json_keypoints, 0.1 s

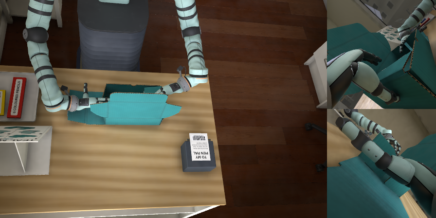R 512 -52 -3, 1 56 -83, 1 83 56, 81, tips 103 9 31, 18 128 70, -2 123 92. L 509 174 80, 28 -50 -82, -39 72 -57, 81, tips 13 7 103, 18 -88 104, 3 -90 105. Base. Camera 1066 -64 1221, -40 21 -89, 7 98 19
{"right": {"points": [511.1, -119.7, 96.3, 511.6, -93.8, -31.2, 512.1, -10.6, 25.5], "thumb": [103.4, 9.4, 31.1], "index": [17.7, 128.0, 70.4], "middle": [-1.9, 122.6, 92.3]}, "left": {"points": [475.5, 234.0, 177.9, 489.0, 209.8, 50.8, 528.3, 137.5, 108.5], "thumb": [12.9, 6.8, 102.7], "index": [18.1, -88.4, 104.5], "middle": [3.1, -90.1, 105.0]}, "base": [0.0, 0.0, 0.000]}

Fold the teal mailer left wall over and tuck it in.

{"right": {"points": [512.7, -118.5, 92.1, 512.1, -93.3, -35.5, 513.3, -9.8, 20.6], "thumb": [103.5, 9.4, 31.1], "index": [15.0, 123.2, 76.3], "middle": [-6.0, 132.9, 78.9]}, "left": {"points": [476.7, 233.8, 177.1, 490.1, 209.5, 50.0, 529.5, 137.2, 107.8], "thumb": [14.4, 5.8, 103.0], "index": [18.0, -89.2, 104.2], "middle": [3.0, -90.3, 105.0]}, "base": [0.1, 0.0, 0.000]}
